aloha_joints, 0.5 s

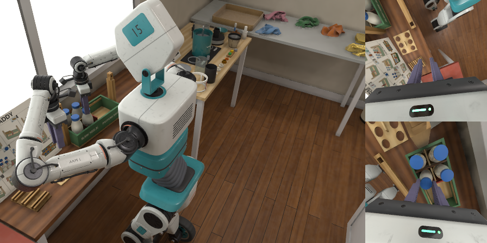R joints 104 18 -104 81 -76 83 6, 508 -69 163, 0 0 -100, 81 -58 0, 39. L joints 118 68 -80 123 -60 113 -44, 310 290 323, 0 0 -100, -96 28 0, 26. Torso joints 363. Base. Camera -458 883 1184, 31 -70 -64, -89 -45 6
[2.066, 1.188, -1.403, 2.142, -1.045, 1.975, -0.771, 0.20, 1.808, 0.315, -1.811, 1.415, -1.324, 1.447, 0.106, 0.30, 0.363, 0.000, 0.000, 0.000]

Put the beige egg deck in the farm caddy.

[2.067, 1.189, -1.403, 2.142, -1.045, 1.976, -0.771, 0.20, 1.812, 0.316, -1.806, 1.414, -1.319, 1.453, 0.105, 0.42, 0.363, 0.000, 0.000, 0.000]
